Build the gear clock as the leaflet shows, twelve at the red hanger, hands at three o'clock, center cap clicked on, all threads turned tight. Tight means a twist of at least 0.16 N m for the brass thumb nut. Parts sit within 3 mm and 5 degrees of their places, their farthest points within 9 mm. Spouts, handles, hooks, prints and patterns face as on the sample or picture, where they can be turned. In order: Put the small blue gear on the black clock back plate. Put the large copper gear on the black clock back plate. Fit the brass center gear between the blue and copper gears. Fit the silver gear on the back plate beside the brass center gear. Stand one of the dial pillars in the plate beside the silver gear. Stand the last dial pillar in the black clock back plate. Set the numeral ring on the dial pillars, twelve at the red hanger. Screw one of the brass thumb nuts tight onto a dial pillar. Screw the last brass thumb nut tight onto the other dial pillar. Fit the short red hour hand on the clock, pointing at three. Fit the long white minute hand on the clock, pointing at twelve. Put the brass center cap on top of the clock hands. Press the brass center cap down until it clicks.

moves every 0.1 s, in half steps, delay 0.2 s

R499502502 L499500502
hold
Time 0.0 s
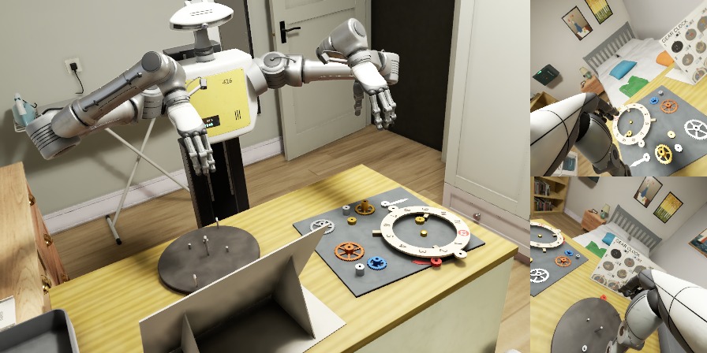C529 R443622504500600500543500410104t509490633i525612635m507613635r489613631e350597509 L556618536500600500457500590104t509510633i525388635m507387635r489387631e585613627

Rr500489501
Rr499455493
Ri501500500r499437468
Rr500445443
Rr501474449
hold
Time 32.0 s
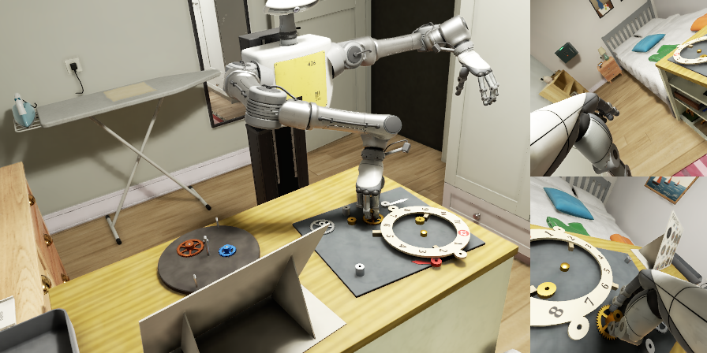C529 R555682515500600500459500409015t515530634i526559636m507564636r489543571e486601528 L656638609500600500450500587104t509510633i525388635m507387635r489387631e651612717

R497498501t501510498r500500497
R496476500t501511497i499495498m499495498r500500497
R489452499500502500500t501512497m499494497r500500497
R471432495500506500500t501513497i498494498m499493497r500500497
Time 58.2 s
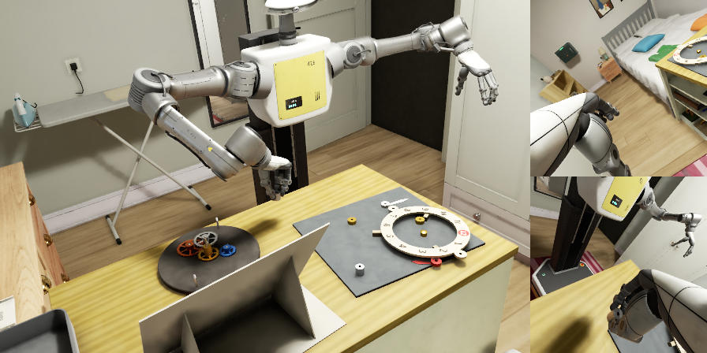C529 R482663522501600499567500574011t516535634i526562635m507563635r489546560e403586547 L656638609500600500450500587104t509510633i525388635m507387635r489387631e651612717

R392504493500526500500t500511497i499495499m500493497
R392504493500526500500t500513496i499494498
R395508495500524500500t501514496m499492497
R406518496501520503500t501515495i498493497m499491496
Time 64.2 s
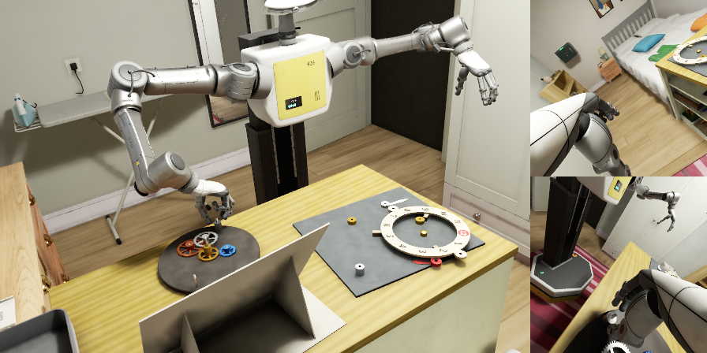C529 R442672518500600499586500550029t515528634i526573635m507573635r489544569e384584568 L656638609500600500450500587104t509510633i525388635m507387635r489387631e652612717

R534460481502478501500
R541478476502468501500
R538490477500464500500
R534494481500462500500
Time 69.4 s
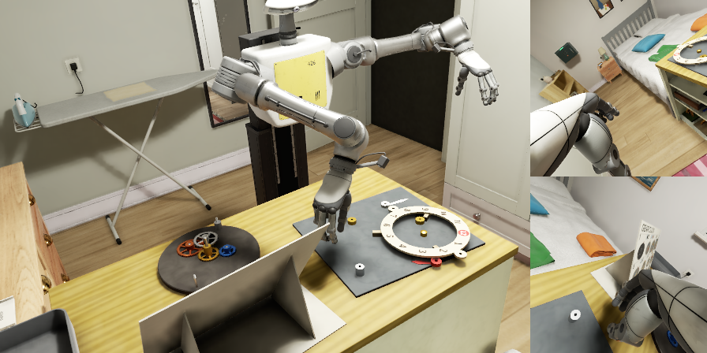C529 R525662467499600500444499417029t515528634i526573635m507573635r489543571e469581528 L656638609500600500450500587104t509510633i525388635m507387635r489387631e651612717

R527512482501460498500
R529518481500462500500
R530528479498466499500
R527544482499474497500
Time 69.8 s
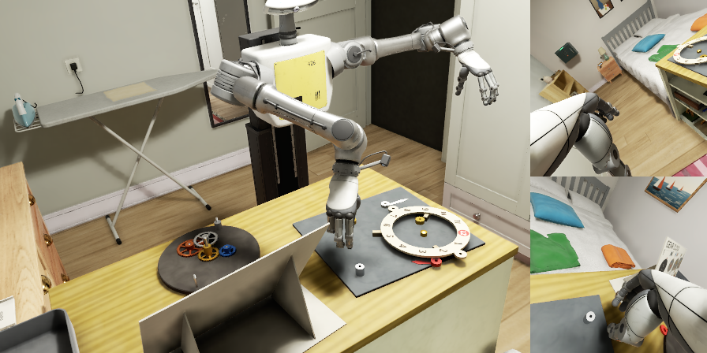C529 R532664463499600500470500405029t515528634i526573635m507573635r489543571e468583527 L656638609500600500450500587104t509510633i525388635m507387635r489387631e651612717

R520560487499484497500
R508560493
R501550498498498499500
R497528501
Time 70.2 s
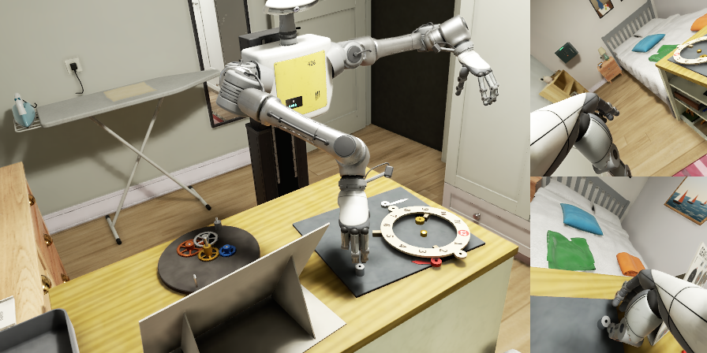C529 R537675459499600500483500401029t515528634i526573635m507573635r489543571e471591526 L656638609500600500450500587104t509510633i525388635m507387635r489387631e651612717

hold
R496500503
hold
R497504501t500502500i500498500m500499500
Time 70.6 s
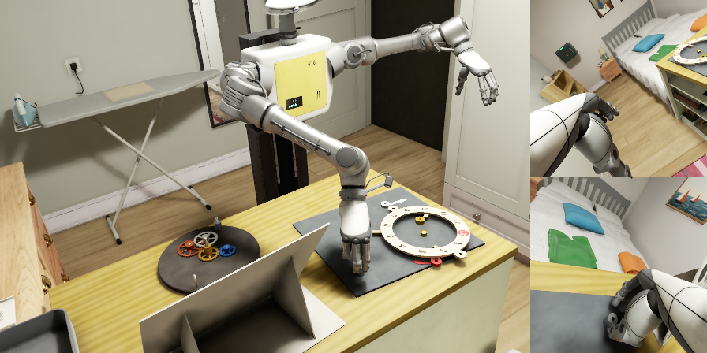C529 R537678459500600499483499401029t515528634i526573635m507573635r489543571e472593526 L656638609500600500450500587104t509510633i525388635m507387635r489387631e651612717

R496518500503500499500t501504500i500495500m500496500
R493530501t501504500
R493528501501500498500t501504500i500495500m500496500
R495518502t501503500i500495500m500496500
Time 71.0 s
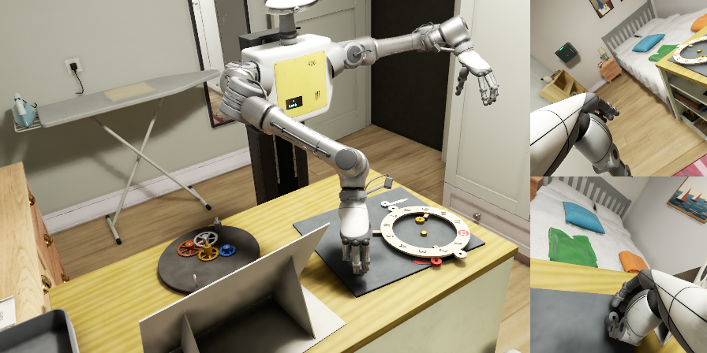C529 R536681459500600500483500401022t515531634i526569635m507570635r489543571e472595526 L656638609500600500450500587104t509510633i525388635m507387635r489387631e651612717

R497508501t500503500i500495500m500496500
Rt500503500i500495500m500496500
Rt500499500i500500499m500496500
Ri500501499m500496500
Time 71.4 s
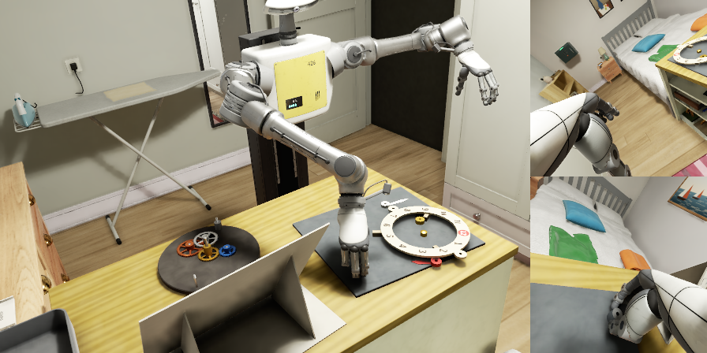C529 R536684459500600500483500401015t516533634i526565636m507565635r489543571e472596525 L656638609500600500450500587104t509510633i525388635m507387635r489387631e651612717

Rm500496501
Rt500504499i499498500m500500499
R495502502t501510498i499495500m500499499r500500498
Rt501510498i499496499r500500497
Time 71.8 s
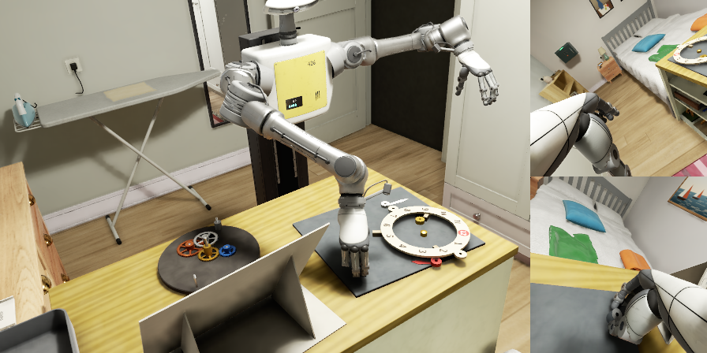C529 R536684459500600500483500401015t516532634i526566635m507562636r489543571e472596526 L656638609500600500450500587104t509510633i525388635m507387635r489387631e651612717

Rt501508498i499496499m500497499r500500497
Rt500509498i499494498m500496498r500500497
Rt501510497i499493498m500495498r500500497
Rt501511497r500500497
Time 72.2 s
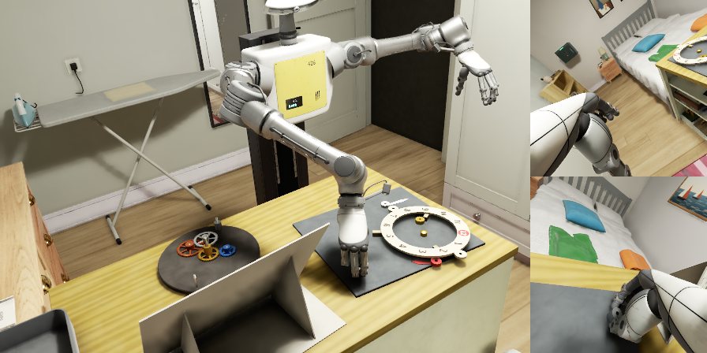C529 R536684459500600500483500401013t516535634i525565635m507563635r489543568e471596525 L656638609500600500450500587104t509510633i525388635m507387635r489387631e651612717

R497486501t501512497i499493498m499495498r500501497
R496462503t501512497i499492498r500501497
R485436508500502500500t501513497r500501497
R464422518t501513496i498492497m500495498r500501497
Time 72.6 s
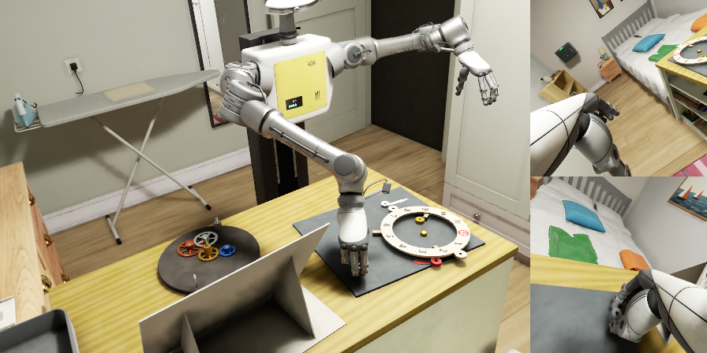C529 R535680459500600500483500401012t516535634i526565636m506562635r489544564e471594526 L656638609500600500450500587104t509510633i525388635m507387635r489387631e651612717

R438424530500504500500t501514496i498491497
R416440539502506501500t501515495m500494497r500501498
R402458540502508501500t501516495i498490497r500502499
R395472537502508501500t501516495
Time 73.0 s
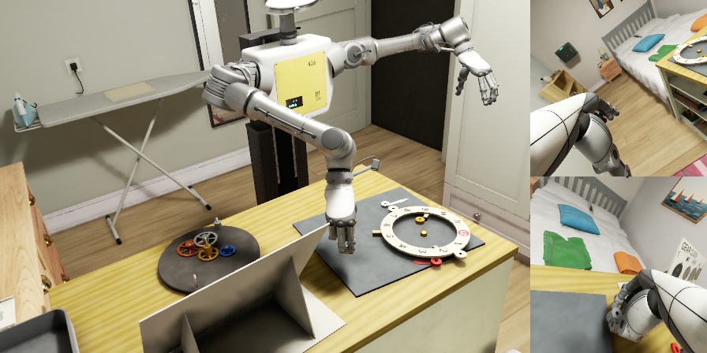C529 R522664466500600500480500402012t516536634i526565636m506562635r489546560e457582528 L656638609500600500450500587104t509510633i525388635m507387635r489387631e651612717

R391482531502508501500t501515495
R386490526502510501500t501515495
R385494521502510501500t500515495e412482532
R384496514502508501500t500515495e415486536
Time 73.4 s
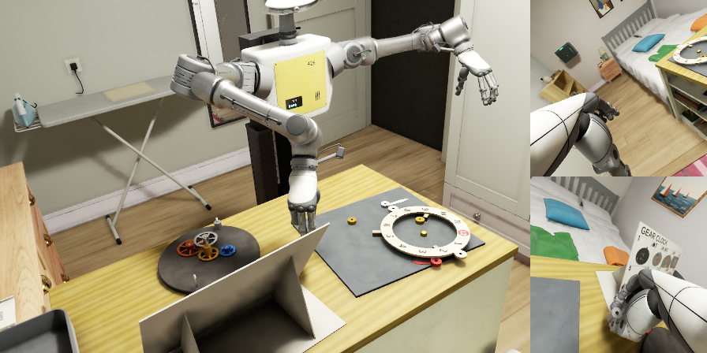C529 R502660471500600500475500403011t516536634i526565636m506562634r489547560e436576533 L656638609500600500450500587104t509510633i525388635m507387635r489387631e651612717

R384500505502508501500t500515495i498489496m500494498e420494536
R383502498502510501500t500515495
R385502488500510500500t500515495
R386502481500508500500t500516495i498490496
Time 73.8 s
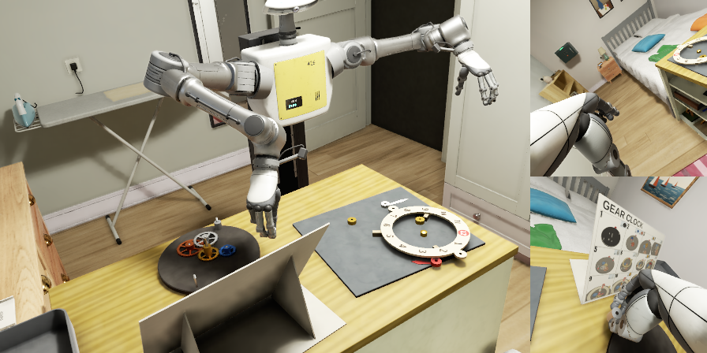C529 R478660473500600500468500405011t516535634i526565636m506562635r489547560e418575541 L656638609500600500450500587104t509510633i525388635m507387635r489387631e651612717

R390502474502508501500t500516495
R391502468502508501500t500516495
R394504461499508502500t500516495
R399510456497508501500t500516495e479506514
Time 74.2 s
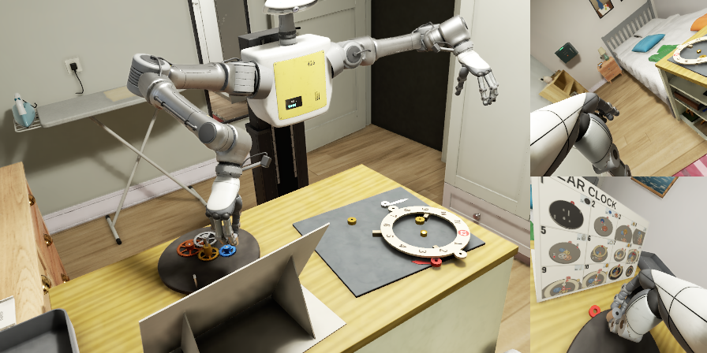C529 R454660467500600501463501407012t516535634i525565635m507562635r489547560e406577548 L656638609500600500450500587104t509510633i525388635m507387635r489387631e651612717

R413522459t500516495
R434534467500504500500t500516495
R459544480t500516495
R484546492t500516495
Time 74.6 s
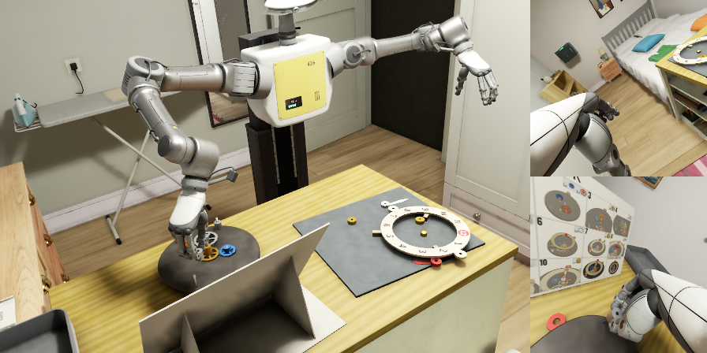C529 R436664458500600501459501409012t516535634i525565635m507562635r489547560e403580549 L656638609500600500450500587104t509510633i525388635m507387635r489387631e652612717

R498534499t500516495
R501514503t500516495
Rt499516495
Rt499516495
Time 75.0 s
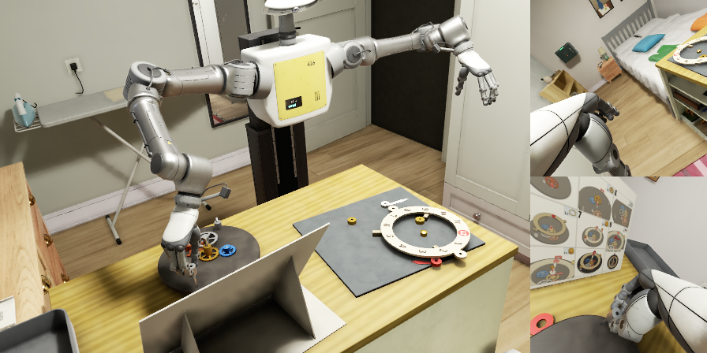C529 R434671457500600501459501409012t516535634i525565635m507562635r489547560e404582547 L656638608500600500450500587104t509510633i525388635m507387635r489387631e652612717

Rt499516495
Rt499516495m500495498
Rt499516495
R504500502t499516495
Rt499516495
Rt499516495
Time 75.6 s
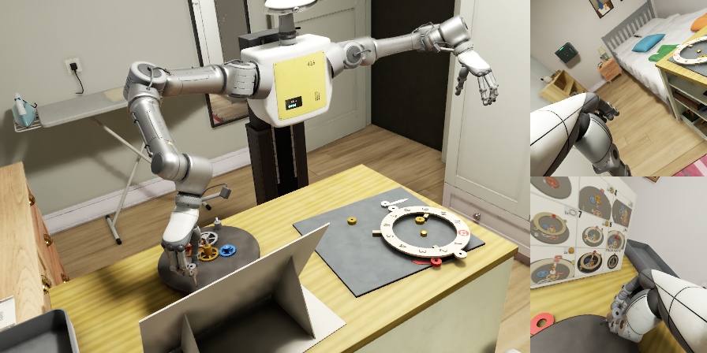C529 R434671457500600501458501409012t516535634i525565635m507562635r489547560e404582547 L656638609500600500450500587104t509510633i525388635m507387635r489387631e652612717

Rt499516495
Rt499516495
R499502502t499516495
R499504502498500499500t499516495
R498506504t499515495
R498510504t499515495
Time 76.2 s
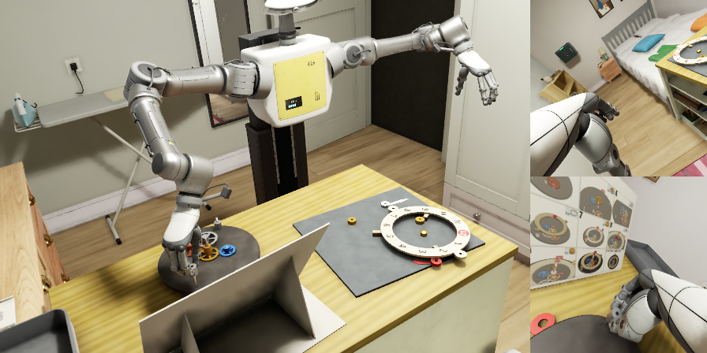C529 R434671457500600500459501409012t516535634i525565635m507562635r489547560e404583547 L656638609500600500450500587104t509510633i525388635m507387635r489387631e652612717

R499512502t499515495
R499512502t498516495
R501512503t498516495
R501512503t498516495
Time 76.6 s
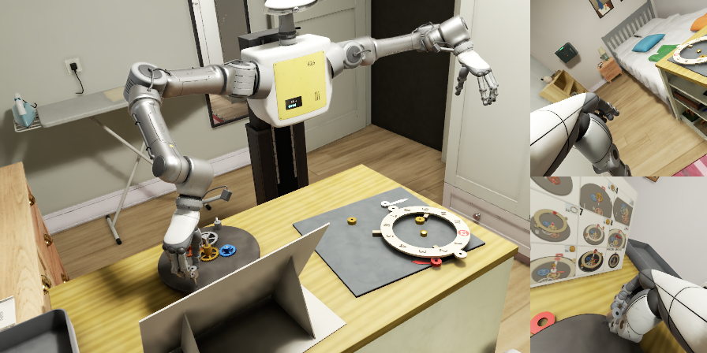C529 R434673457500600500458500409012t516535634i525564635m507562635r489547560e404583547 L656638609500600500450500587104t509510633i525388635m507387635r489387631e652612717

R501512503t498515495
R499512502t498515495
R499512502t498515495i499490497
R499512502t498515495
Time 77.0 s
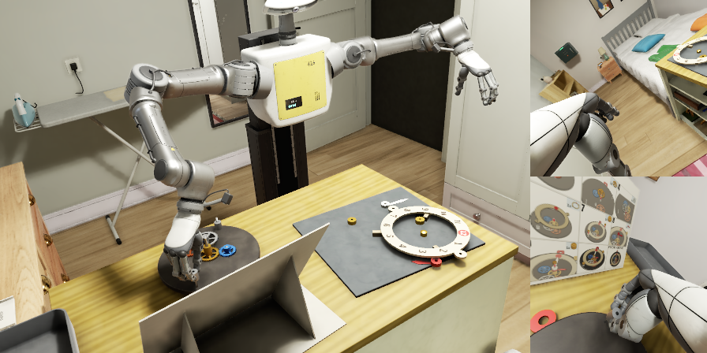C529 R434676457500600500459500409012t516535634i525564635m507562635r489547560e405584546 L656638609500600500450500587104t509510633i525388635m507387635r489387631e652612717

R499512502t498515495
R499510502t498515495
R499510502t498515495
R499512502t498515495
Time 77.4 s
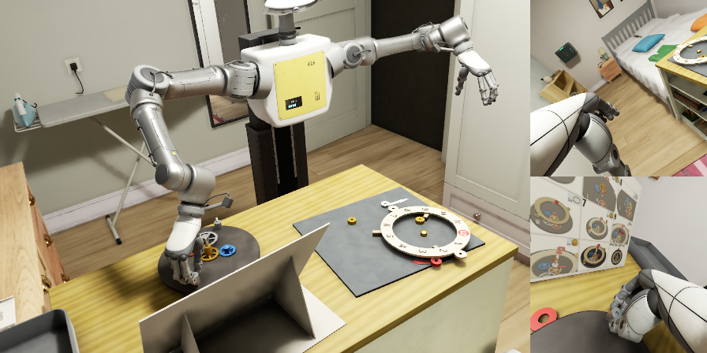C529 R434678457500600500459500409012t516535634i526564635m507562635r489547560e406585546 L656638609500600500450500587104t509510633i525388635m507387635r489387631e652612717

R499514502t498515495
R501512503t498515495
R501512503t498515495
R499512502t498515495
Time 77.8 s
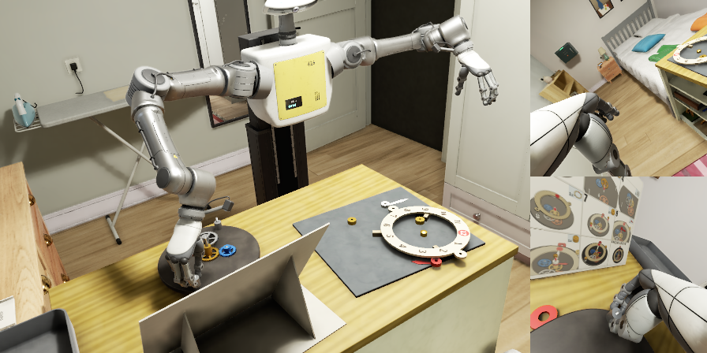C529 R434681457500600500459500409012t516535634i526564635m507562635r489547560e406586545 L656638609500600500450500587104t509510633i525388635m507387635r489387631e652612717

R499510502t498515495
R499506502t498516495
Rt498516495
Rt498516495
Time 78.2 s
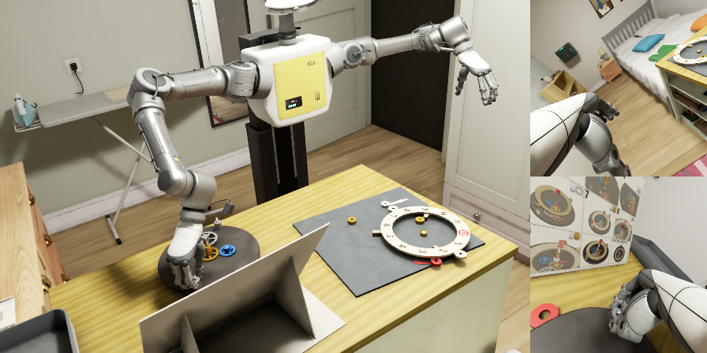C529 R434682457500600500458500409011t516535634i526564635m507561635r489547560e407587544 L656638609500600500450500587104t509510633i525388635m507387635r489387631e652612717

R499506502t498516495
Rt498516495
Rt498516495 Lr500503500
Rt498516495 Lr499526500
Rt498516495 Li501500500r499558481
Rt498516495 Lr500563454
Rt498516495 Lr501540446
Rt498516495 Lr502514463
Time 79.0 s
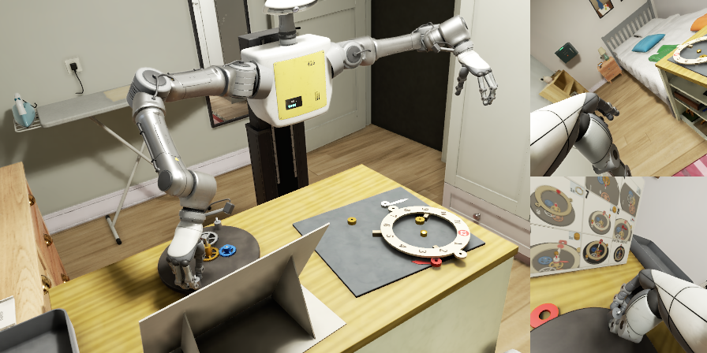C529 R434682457500600500459500409011t516535634i526564635m507561635r489547560e407587544 L656638609500600500450500587104t509510633i526388635m507387635r488444613e652612717

Rt498516495
Rt498516495 Lr501501493
Rt499511497i498493498m500497499 Lt501496501i500503501m500502500
R499502502t500503499i499498499m500499499 Lt501493501i500506501m500506500r500499496
